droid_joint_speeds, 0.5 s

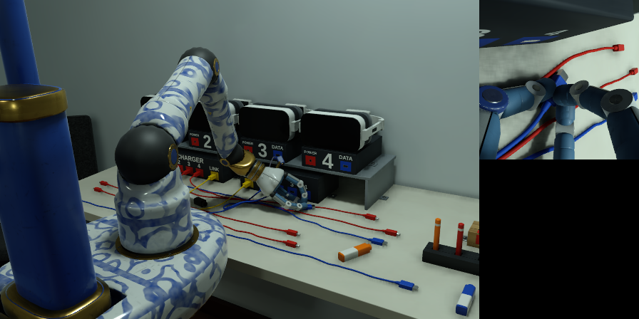R joints -22 65 -2 88 105 -55 23, 615 -7 21, 35 -73 -58, -60 -65 46, 3, tips 0 -12 145, 2 1 141, -8 12 145. Torso joints 573. Base. Camera -518 -651 612, 75 57 -33, 59 -81 -6

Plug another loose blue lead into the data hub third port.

[0.01, -0.06, 0.01, 0.03, 0.01, -0.01, -0.03, 1.00, 0.000, -0.010, 0.005, 0.012, 0.007, 0.006, -0.013, 0.007, 0.009, 0.000, 0.000, 0.000, 0.000]
